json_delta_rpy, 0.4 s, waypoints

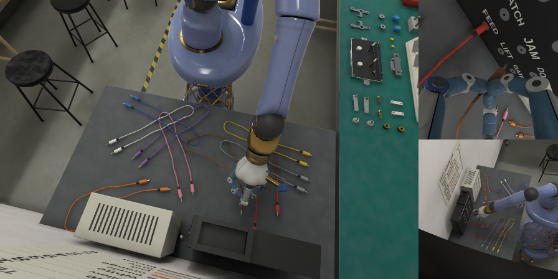R 594 248 116, 57 -2 -82, 37 -89 28, 0, tips 0 -8 133, 6 3 130, -7 6 133. Base. Camera 727 165 809, -39 -7 -92, -22 98 2

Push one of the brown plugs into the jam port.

{"arm": {"position": {"x": 26.9, "y": -1.1, "z": -7.0}, "rotation": {"roll": -0.1, "pitch": -0.5, "yaw": -1.6}, "thumb": {"thumb_x": 0.0, "thumb_y": 12.5, "thumb_z": -8.9}, "index": {"index_x": -12.0, "index_y": -7.0, "index_z": -9.4}, "middle": {"middle_x": 15.0, "middle_y": -11.0, "middle_z": -14.3}}}
